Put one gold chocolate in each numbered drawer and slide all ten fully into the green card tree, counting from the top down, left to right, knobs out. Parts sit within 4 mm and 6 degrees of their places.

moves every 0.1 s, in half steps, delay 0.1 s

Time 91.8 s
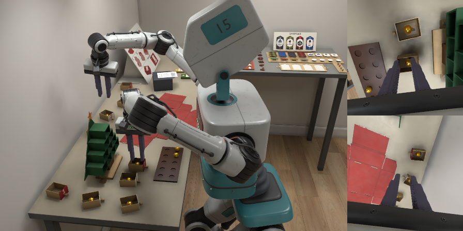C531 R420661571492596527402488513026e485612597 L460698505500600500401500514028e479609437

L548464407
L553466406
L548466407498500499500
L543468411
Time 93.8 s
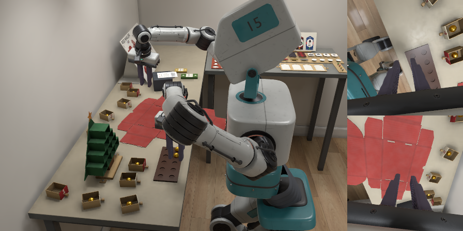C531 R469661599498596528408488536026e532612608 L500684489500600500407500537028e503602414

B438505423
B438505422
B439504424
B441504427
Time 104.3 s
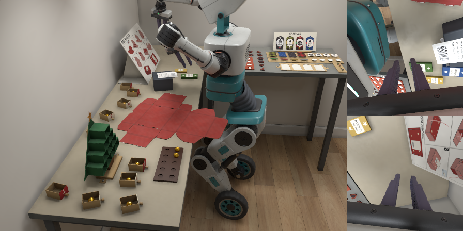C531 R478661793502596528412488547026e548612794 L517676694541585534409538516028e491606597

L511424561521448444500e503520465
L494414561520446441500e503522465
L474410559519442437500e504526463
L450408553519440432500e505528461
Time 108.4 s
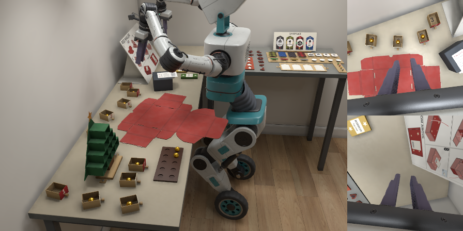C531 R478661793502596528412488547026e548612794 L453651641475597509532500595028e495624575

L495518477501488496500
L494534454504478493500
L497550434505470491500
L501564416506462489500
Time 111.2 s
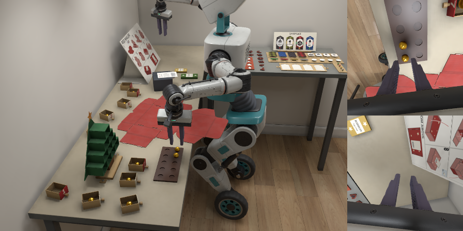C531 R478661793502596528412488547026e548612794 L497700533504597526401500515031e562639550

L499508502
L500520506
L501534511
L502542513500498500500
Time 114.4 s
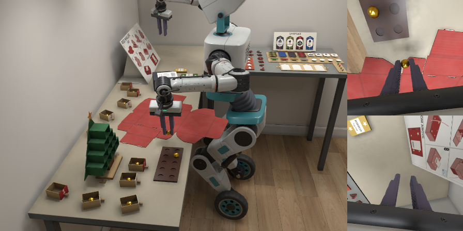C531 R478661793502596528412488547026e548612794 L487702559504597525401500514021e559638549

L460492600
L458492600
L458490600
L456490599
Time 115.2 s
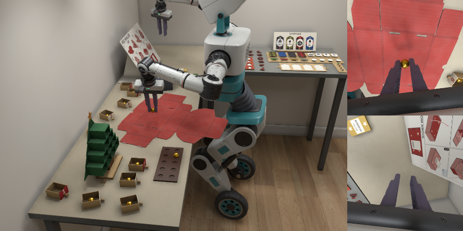C531 R478661793502596528412488547026e548612794 L468697602504597525401500514021e530646549

L453484596
L451484595e395534553
L451482595e400524563
L451482595e406516572
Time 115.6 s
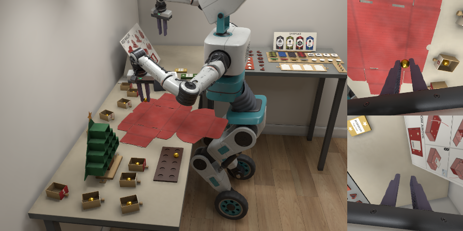C531 R478661793502596528412488547026e548612794 L458694623504597525401500514021e507655559

L451488595
L450492597
L452496598
L452502598
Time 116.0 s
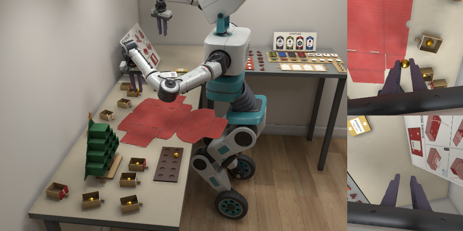C531 R478661793502596528412488547026e548612794 L447691644504597525401500514021e488658575

L452508598
L452514598
L453518596
L453522596
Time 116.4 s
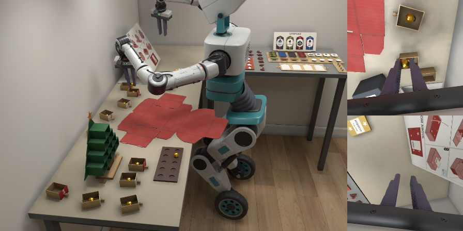C531 R478661793502596528412488547026e548612794 L436692666504597525401501514021e476658595

L454522592
L456522586
L466518564
L477512543
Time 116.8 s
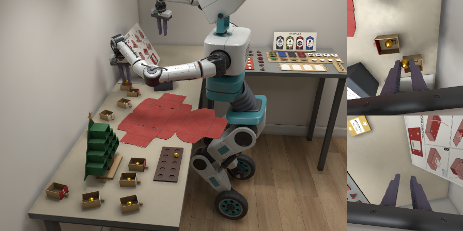C531 R478661793502596528412488547026e548612794 L427697686504597525401501514021e470657616

L487506519
hold
hold
hold
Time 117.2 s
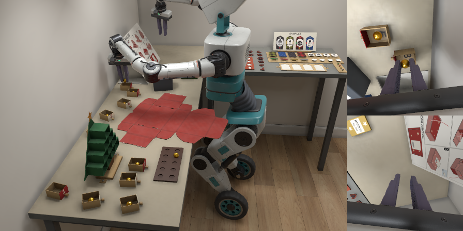C531 R478661793502596528412488547026e548612794 L424698692504597525401500514021e470657622

L501512504
L501524509e500506500
L501538511501502498500e501512503
L500546513e503520503
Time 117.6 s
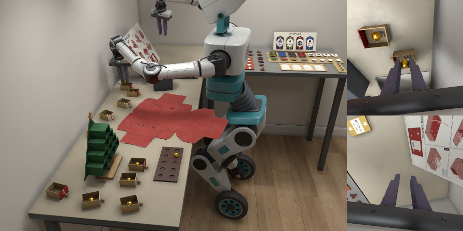C531 R478661793502596528412488547026e548612794 L424701693503597525401500514021e470658622

L502542511
L501528509
L501514504
L501508503500500500506
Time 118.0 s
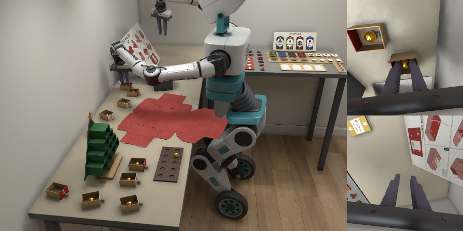C531 R478661793502596528412488547026e548612794 L424709695504597526401500515021e470661623

L500502500
hold
hold
hold
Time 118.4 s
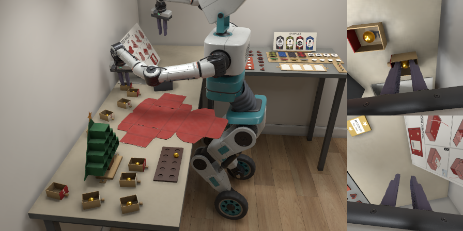C531 R478661793502596528412488547026e548612794 L424710695504597526401500515025e470662623

hold
L500498500
L499486496
L501472492
L503452486
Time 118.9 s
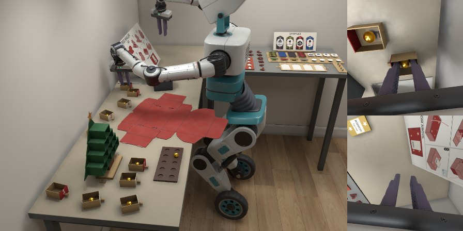C531 R478661793502596528412488547026e548612794 L424709695504597526401500515027e470661623

L507434479
L521424469
L532422460500500500500
L532422454e503470454
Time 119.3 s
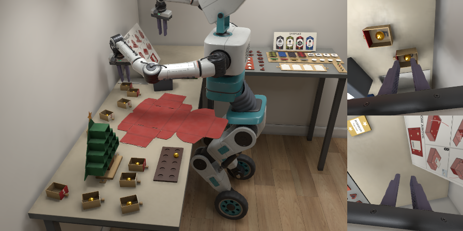C531 R478661793502596528412488547026e548612794 L426696690504597526401500514027e470656619

L528420448e508454452
L520420446e512440451
L512420445e514430458
L508422446e519434462
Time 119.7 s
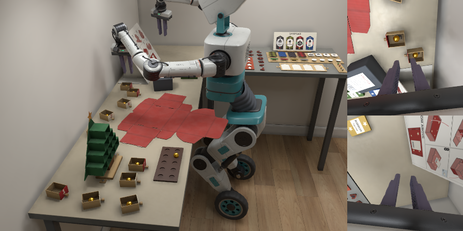C531 R478661793502596528412488547026e548613794 L432678679503596526401500514027e471647609

L507428449e518440472
L504448463e518452479
L503468478e513464486
L501486490
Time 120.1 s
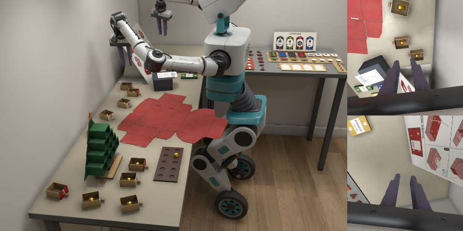C531 R478661793502596528412488547026e548612794 L434663669504596526401500515027e475634602

hold
hold
L500500500
B498500496
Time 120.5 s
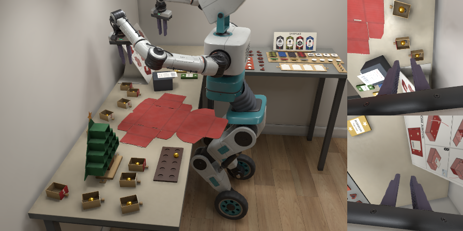C531 R478661793502596528412488547026e548612794 L434661668504597526401500515027e476631601

B495500490
B492500483
B489500477
R502500501 L499500502 B486500470
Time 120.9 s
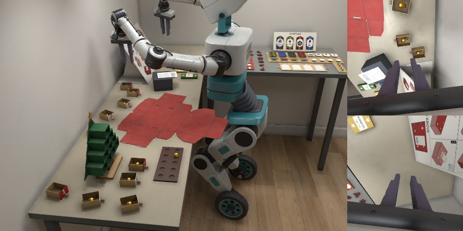C531 R485661796503596528414488550026e553612794 L436661672505597526402500518027e476631603

L501500503 B483501464
B481501457
B478501451
R501500503 B475501446
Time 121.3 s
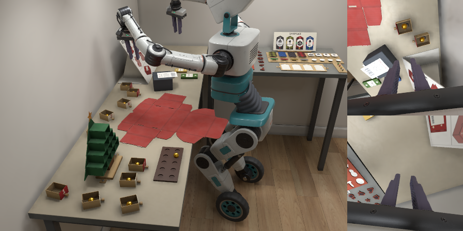C531 R506661803506596528421488560026e572612794 L443662686508597525404500530027e475631613

B473502441
L500498500 B471502437
L499500502 B469502432
B467502428
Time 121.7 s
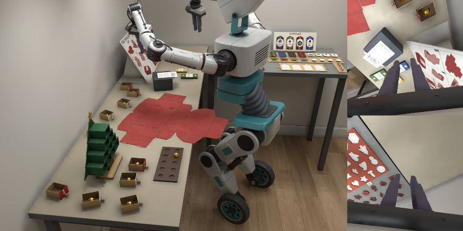C531 R542661809511596526433488573026e604612788 L458661706513597523412501547027e476631627

B465502425
B464502422
R503498499 B463503420
B462503418
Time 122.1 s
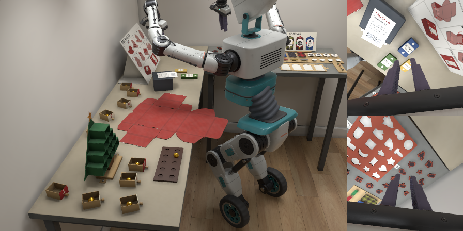C531 R588661808517596523452488587026e642612773 L482661727518597519425501566027e481631646

B462503417
B462503416
B462503416
L500500500 B462503417
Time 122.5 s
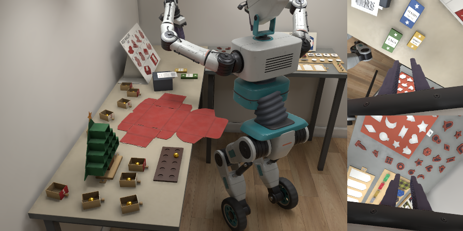C531 R635661794522596518475488596026e679612747 L513662742522597514444501583027e491631664

B462503418
B463503420
B464503422
B466502425
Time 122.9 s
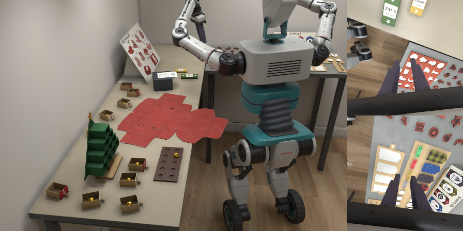C531 R677661769525596512500488599026e708612712 L546661749525597508466501594027e505631679

B467502428
B469502432
R497500501 L498500499 B471502436
B473502441
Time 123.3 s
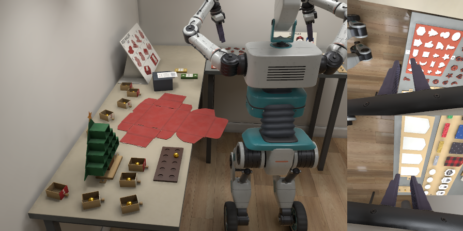C531 R707661739527596506521488597026e726612677 L575661749526597503487500599027e520631689

B475501446
B478501452
B481501458
L497500501 B484500464
